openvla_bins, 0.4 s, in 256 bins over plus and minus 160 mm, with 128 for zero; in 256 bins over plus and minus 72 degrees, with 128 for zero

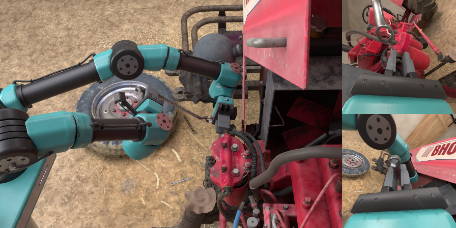R -64 -62 1255, 9 -73 68, 58 -52 -63, 12. L 172 47 1389, -8 74 -67, -18 65 74, 16. Camera 1972, -9 -67 -74

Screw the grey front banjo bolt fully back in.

128 128 128 128 128 128 0 128 130 129 127 145 112 84
